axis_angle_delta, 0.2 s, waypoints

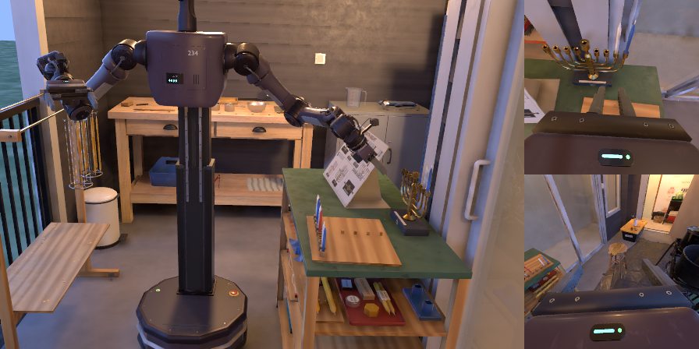R 493 -266 455, 77 54 -34, 58 -81 3, 110. L 348 715 247, -2 72 -69, 100 2 0, 24. Base. Camera 1841 309 725, -95 0 -33, -2 100 4

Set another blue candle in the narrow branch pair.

right position: 0.0 0.0 0.0; rotation: 0.44 -0.90 0.07 0.1
left position: -0.8 -9.7 -4.1; rotation: 0.50 -0.08 0.86 2.0
base: 0.1 0.0 0.0
